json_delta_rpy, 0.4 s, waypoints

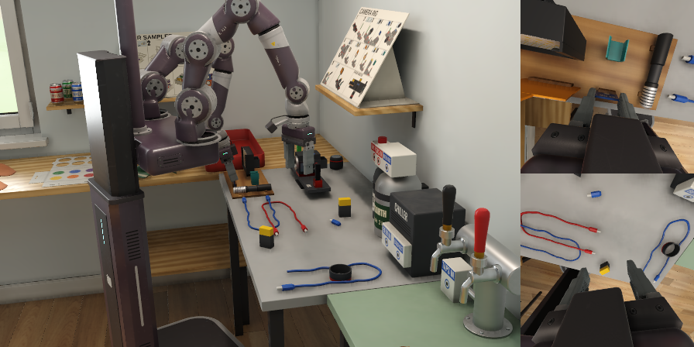R 291 -367 232, 0 0 -100, 12 -99 0, 70. L 351 170 50, 25 -9 -96, -36 -93 0, 42. Base. Camera -641 -1755 766, 47 82 -31, 86 -51 -4

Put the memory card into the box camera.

{"right": {"position": {"x": -0.2, "y": -0.1, "z": 0.1}, "rotation": {"roll": 0.0, "pitch": 0.1, "yaw": 0.0}}, "left": {"position": {"x": -10.7, "y": 23.0, "z": 156.0}, "rotation": {"roll": -0.1, "pitch": 0.6, "yaw": 18.4}, "grip": 0.41}}
